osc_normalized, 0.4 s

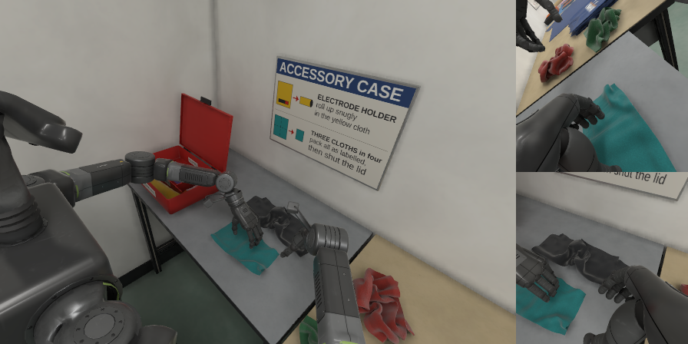R 499 -234 974, -18 48 -86, 98 11 -14, 60, tips 14 9 124, 21 84 125, 4 84 125, -13 85 122, -28 87 109. L 505 -37 849, -1 0 -100, -2 100 0, 71, tips 14 -4 124, 21 -90 125, 4 -90 125, -13 -91 122, -27 -89 109. Base. Camera 46 -470 1559, 64 54 -55, 67 -74 5

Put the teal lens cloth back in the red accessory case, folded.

[0.000, 0.000, 0.000, 0.000, 0.000, 0.000, -0.25, 0.000, 0.000, 0.000, 0.000, 0.000, 0.000, 0.000, 0.000, 0.000, 0.000, 0.000, 0.000, 0.000, 0.000, 0.000, -0.003, -0.024, -0.123, -0.002, 0.001, -0.006, -0.49, 0.000, 0.000, 0.000, 0.000, 0.000, 0.000, 0.000, 0.000, 0.000, 0.000, 0.000, 0.000, 0.000, 0.000, 0.000, 0.000, 0.000, 0.000]
